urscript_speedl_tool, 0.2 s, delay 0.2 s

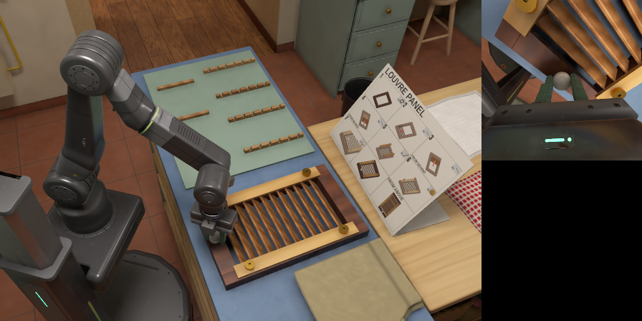R -63 1062 630, 0 100 0, 94 0 -34, 32. Base. Camera 2001, 0 76 65, 100 0 0

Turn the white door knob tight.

speedl(in_tool([0.000, 0.000, 0.000, 0.01, -0.01, 1.66]), a=5)
rq_move(194)
set_base([0.000, 0.000, 0.00])
